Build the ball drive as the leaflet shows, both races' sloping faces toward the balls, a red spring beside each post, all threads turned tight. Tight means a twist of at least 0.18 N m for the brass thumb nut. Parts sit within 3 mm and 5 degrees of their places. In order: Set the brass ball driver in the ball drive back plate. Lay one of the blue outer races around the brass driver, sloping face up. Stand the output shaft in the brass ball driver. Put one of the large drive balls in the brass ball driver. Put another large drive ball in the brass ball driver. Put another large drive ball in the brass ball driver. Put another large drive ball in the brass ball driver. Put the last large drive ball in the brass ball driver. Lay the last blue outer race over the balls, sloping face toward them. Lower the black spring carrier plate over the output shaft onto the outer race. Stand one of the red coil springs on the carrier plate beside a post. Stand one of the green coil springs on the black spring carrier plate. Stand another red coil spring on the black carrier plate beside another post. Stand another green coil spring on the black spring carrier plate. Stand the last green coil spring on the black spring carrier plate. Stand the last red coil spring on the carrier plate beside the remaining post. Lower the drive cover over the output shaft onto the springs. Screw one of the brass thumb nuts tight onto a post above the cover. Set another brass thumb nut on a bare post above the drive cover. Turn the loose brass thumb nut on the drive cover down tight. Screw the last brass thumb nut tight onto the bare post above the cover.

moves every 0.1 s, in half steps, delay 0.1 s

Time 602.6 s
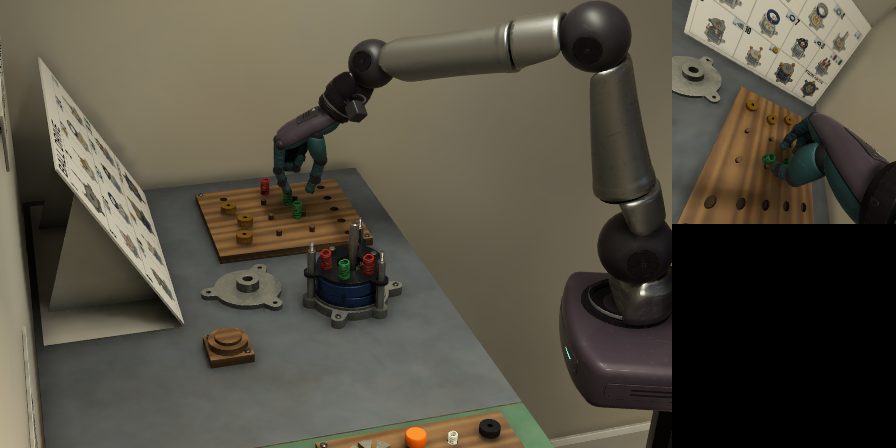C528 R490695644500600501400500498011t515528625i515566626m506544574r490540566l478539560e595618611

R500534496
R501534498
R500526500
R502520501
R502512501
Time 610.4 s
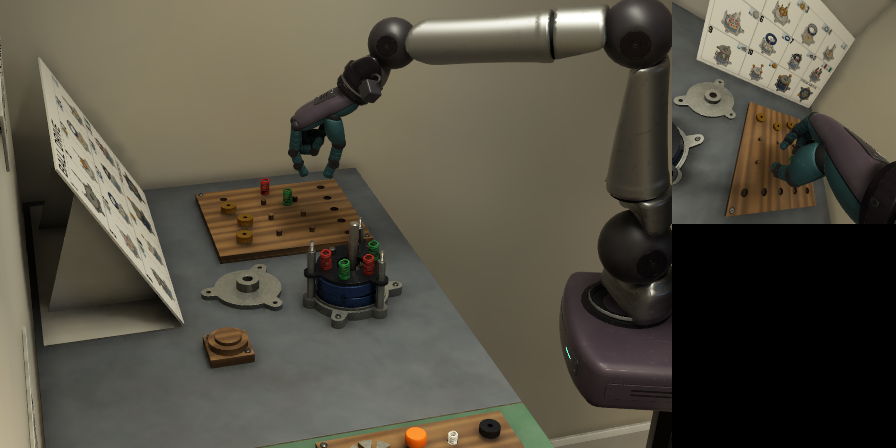C528 R496683635501600500400501505012t515528625i515566625m506543574r490540566l478539560e605616608

R449544602500464504500
R465550576501474503500
R479550545501484503500
R490544524
R497530510499496502500
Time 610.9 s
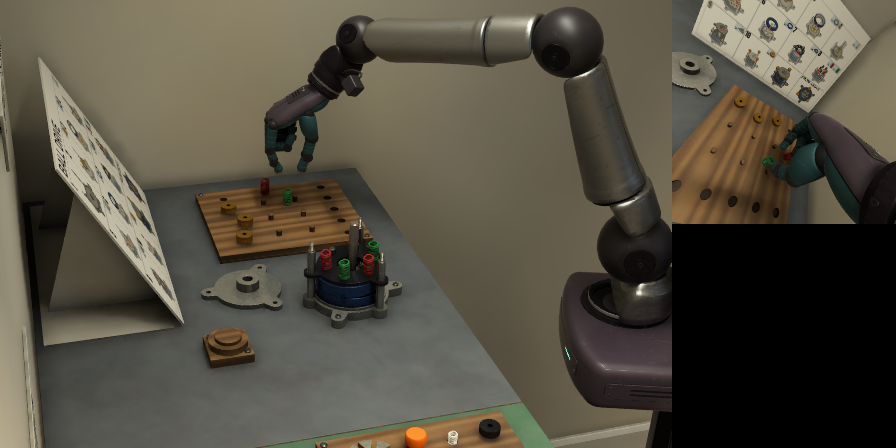C528 R486693655500600500402500482012t515528625i515566625m506543574r490540566l478539560e584623616

R500516504500498500500
R502506501
hold
hold
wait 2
R501512498t500498499i500503500
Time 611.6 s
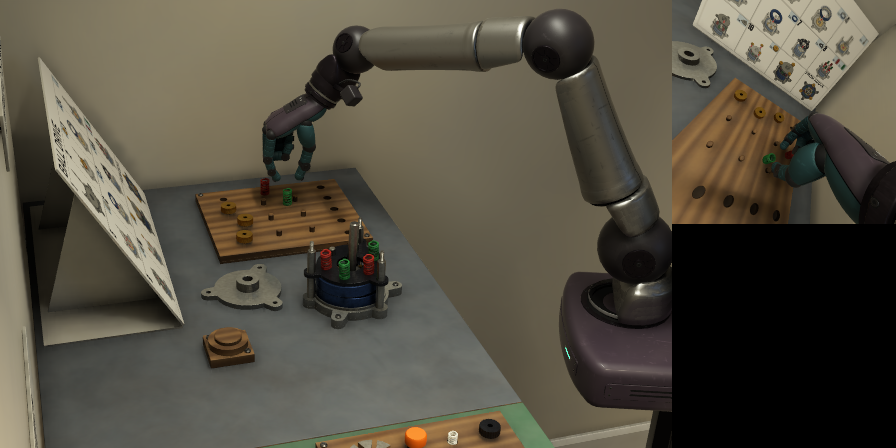C528 R486696655500600500402500481012t515528625i515566625m506543574r490540566l478539560e584623617

R501524498
R501532498t500498500
R500530500
R500526500
R502520501
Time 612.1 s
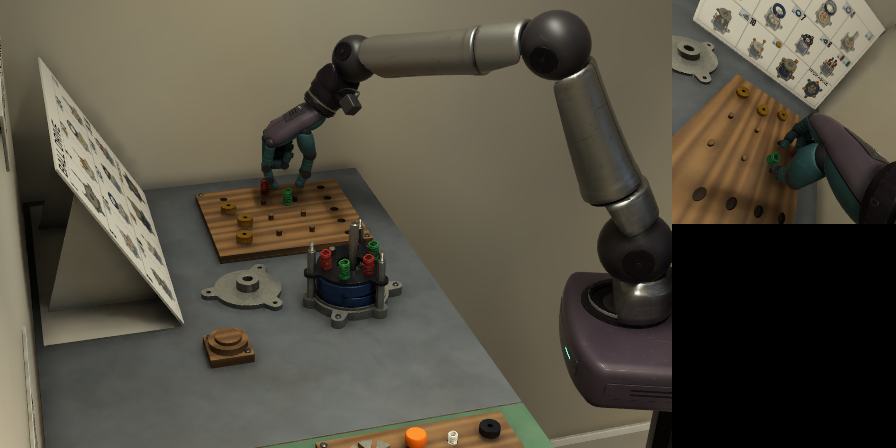C528 R485700655500600500402500480015t515525624i515568625m506543574r490540566l478539560e583624617

R503512499
hold
hold
hold
Rt500506500i500496500
hold
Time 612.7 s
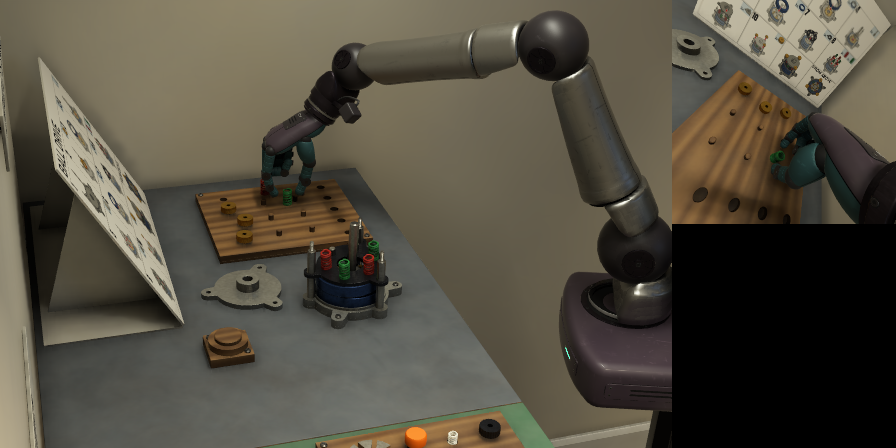C528 R485703655500600500402500481016t515525625i515568625m506543574r490540566l478539560e582624617

Rt500506500i500496500
Rt500505500i500496500
Rt500505500i500496500
Rt500505500i500496500
Rt500502500i500495500
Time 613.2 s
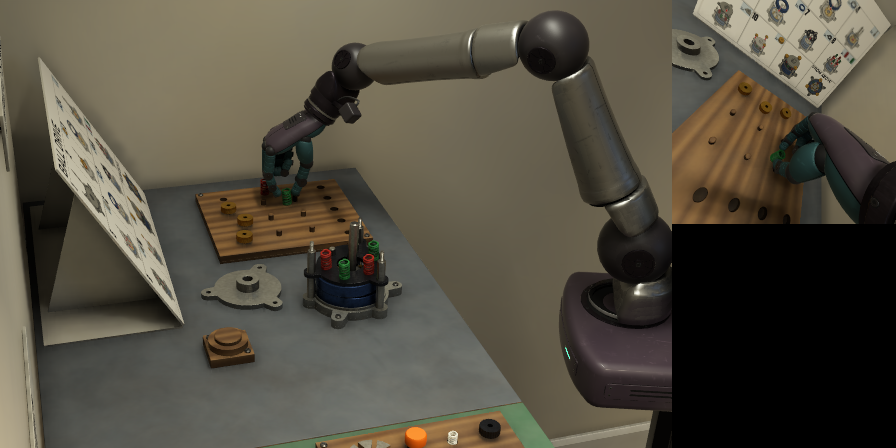C528 R485703655500600500402500481005t515533625i515563625m506543574r490540566l478539560e582624617

Rt501504499i501496499m500500499r500500499
Rt501508497i501493498m500500497r500500497l501500498
R502500501
R502498501t500510497i501492498m500500497r500500497l501501497
R503490499m500500497r500500497l501500497
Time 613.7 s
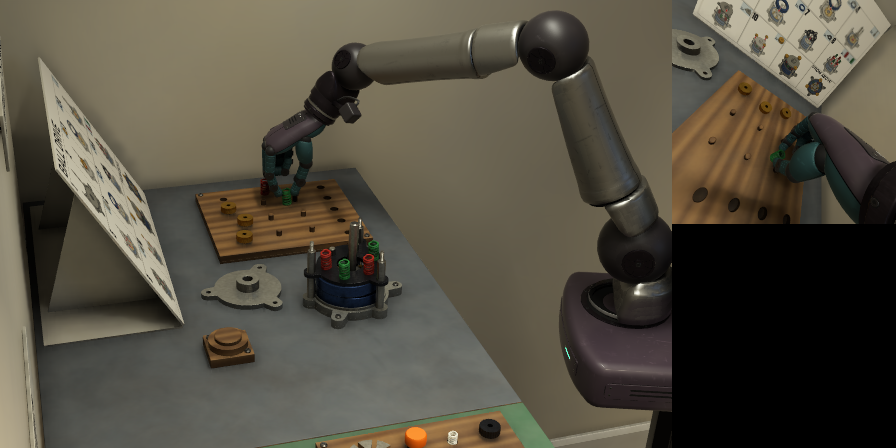C528 R485703655500600500402500481003t515535624i515561626m506544572r490540564l479539558e582624617

R504480497m500500497r500500497
R505470491500498500500t501508498m500500497r500500497l500500498
R508464481
R511464465500494500500m500500497r500501498l500501498
R519464447500492500500
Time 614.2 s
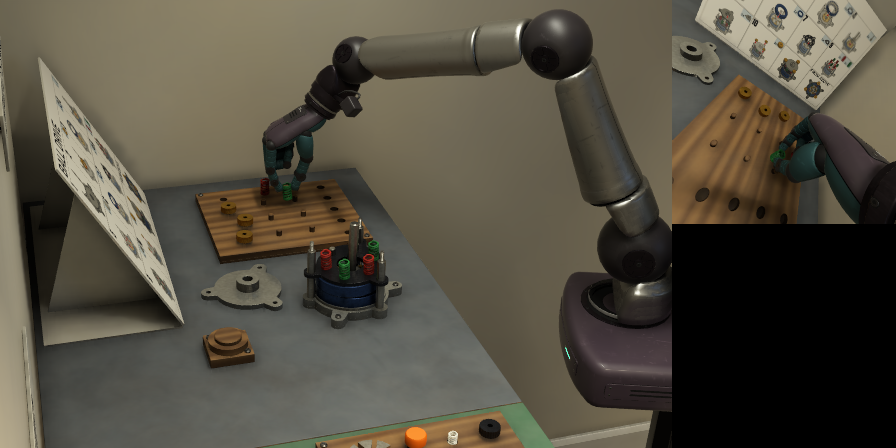C528 R486699654500600500402500480003t515535624i515561626m506544568r491540560l479539555e583623617

R527466419500488500500
R534466396499486502500m500501498r499501498l500501499
R540468381500484500500
R541468375500482500500
R542468373500482500500
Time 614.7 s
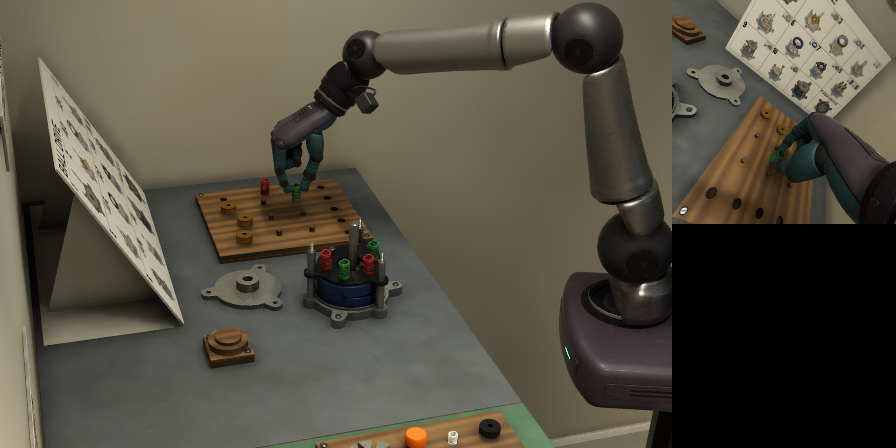C528 R491692635500600500404500471003t515535625i515561626m506545565r490541558l479541553e597618611

R542470373498482499500r500502499
R542468373498482499500
R541470375498482499500
R540470381500482500500
R537474391500484500500
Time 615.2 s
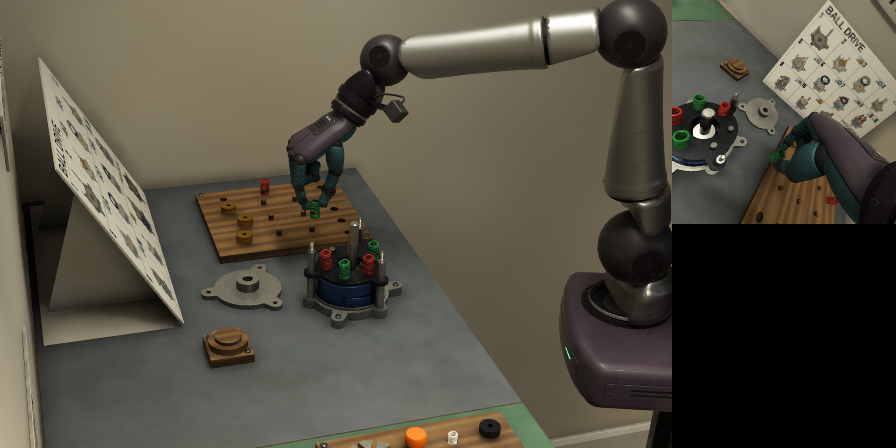C528 R499686612500600500408500461003t515535625i515561626m506545565r490543557l479541553e607615609

R533486411500486500500
R525500432500490500500
R516512456
R511520474498496499500
R506516489
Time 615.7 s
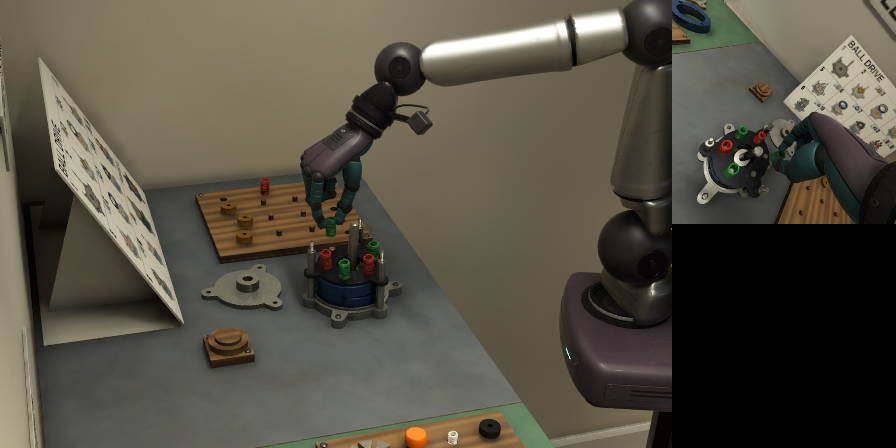C528 R504684594500600501412500453003t515535625i515561626m506545565r490543557l479541553e613614608

hold
hold
hold
hold
R503502504
R504506505
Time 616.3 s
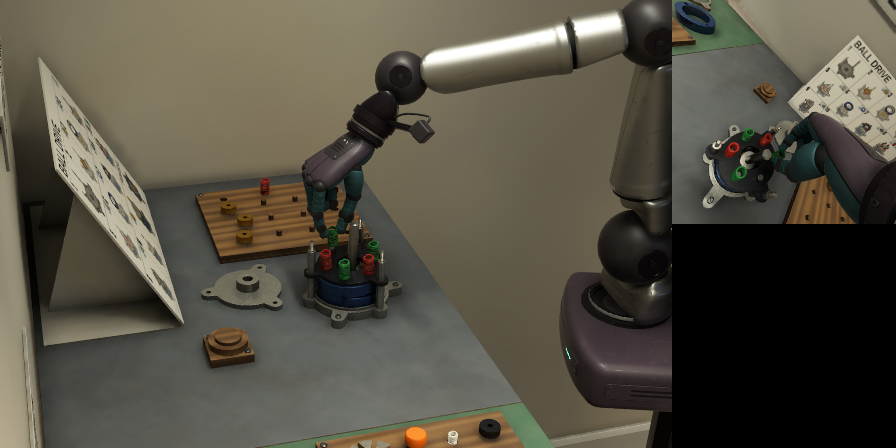C528 R505687593500600500412500452003t515535625i515561626m506545565r490543557l479541553e613615608

R504508505
R504508505
R503508504
R502510501
R502514501
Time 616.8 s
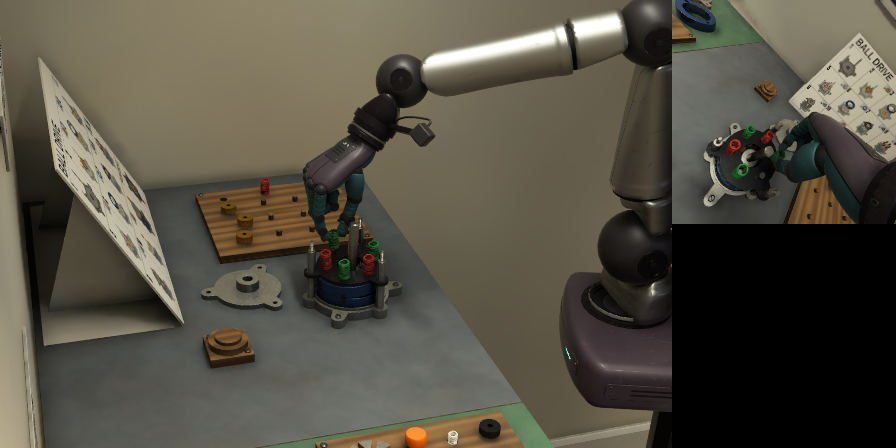C528 R505688593500600500412500452003t515535625i515561626m506545565r490543557l479541553e613615608

R502516501
R502514501
hold
hold
hold
